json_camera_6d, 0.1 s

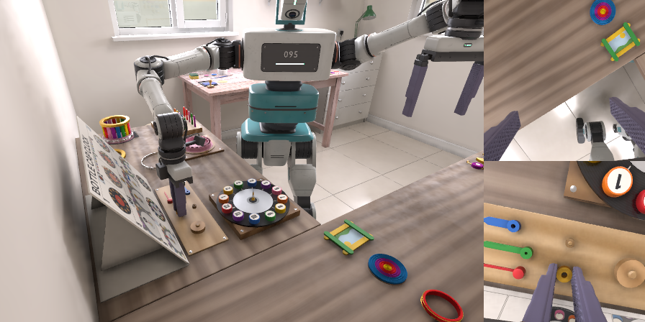R -181 139 806, -1 87 49, 54 41 -73, 21. L 474 -125 681, -1 87 49, -100 4 -9, 128. Base. Camera 537, 1 -87 -49
{"right": {"position": [-0.181, 0.139, 0.806], "rotation": [0.839, -0.259, 0.478, 0.544, 0.415, -0.729], "gripper": 0.021}, "left": {"position": [0.474, -0.125, 0.681], "rotation": [0.098, 0.489, -0.867, -0.995, 0.043, -0.089], "gripper": 0.128}, "base": [0.000, 0.000, 0.000]}

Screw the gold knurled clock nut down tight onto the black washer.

{"right": {"position": [-0.181, 0.136, 0.804], "rotation": [0.834, -0.263, 0.485, 0.551, 0.413, -0.725], "gripper": 0.011}, "left": {"position": [0.474, -0.125, 0.681], "rotation": [0.098, 0.489, -0.867, -0.995, 0.043, -0.089], "gripper": 0.128}, "base": [0.000, 0.000, 0.000]}
